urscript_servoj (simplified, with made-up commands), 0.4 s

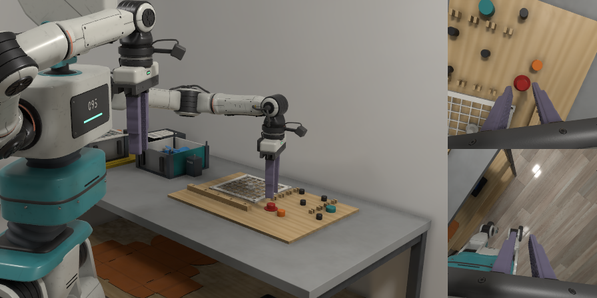R joints 137 44 -99 113 -49 100 -111, 330 -175 1189, 0 0 -100, 0 -100 0, 26. L joints 69 52 -64 78 -104 96 16, 529 381 916, 0 0 -100, -10 -100 0, 40. Torso joints 390. Base. Camera 761 -1284 1521, -21 94 -27, 97 23 2
right: servoj([2.3986, 0.7741, -1.7292, 1.9716, -0.8635, 1.7368, -1.9305])
right: rq_move(203)
left: servoj([1.2050, 0.9137, -1.1231, 1.3600, -1.8204, 1.6669, 0.2860])
left: rq_move(174)
set_torso([0.390])
set_base([0.000, 0.000, 0.0000])

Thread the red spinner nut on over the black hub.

left: servoj([1.1610, 0.9099, -1.1336, 1.3475, -1.8365, 1.6126, 0.2883])
set_base([0.000, 0.000, 0.0001])
